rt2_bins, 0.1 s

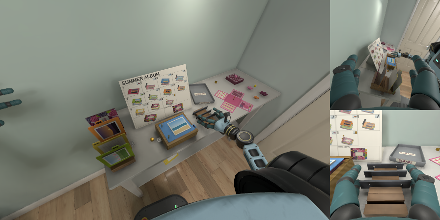R 448 -413 46, 95 15 -26, 15 -99 0, 97, tips 19 -59 133, 19 54 134, -19 66 131, -19 -65 131. L 473 303 363, 22 -97 -15, -93 -25 26, 112, tips 19 66 131, 19 -66 131, -19 -66 131, -19 66 131. Base. Head -20 49. Camera 125 -26 591, 62 -23 -75, -34 -94 0

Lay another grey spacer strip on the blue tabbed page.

0 128 128 132 128 128 128 34 128 128 128 128 128 128 128 128 128 128 128 128 128 128 128 128 128 128 0 128 128 128 128 128 128 128 128 128 128 128 128 128 128 128 128 128
